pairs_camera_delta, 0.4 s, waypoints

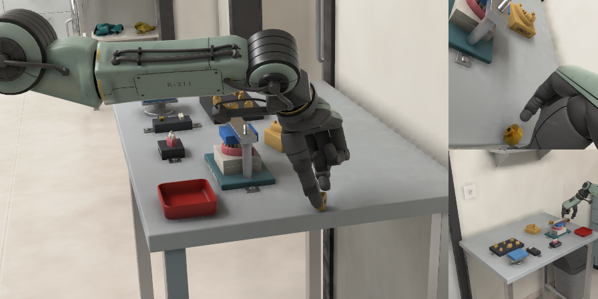R 149 60 1164, 28 93 25, 32 -34 88, 25, tips 20 25 149, 20 87 150, 8 52 89, -13 48 79. Camera 495, -4 -94 -34

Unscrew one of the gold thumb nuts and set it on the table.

position x=+3 y=+14 z=+4 rotation rx=-0.1 ry=+0.3 rz=+0.2 grip=-1 thumb thumb_x=+0 thumb_y=+0 thumb_z=+0 index index_x=+0 index_y=-1 index_z=+0 middle middle_x=+0 middle_y=+0 middle_z=+0 ring ring_x=+0 ring_y=+0 ring_z=+0
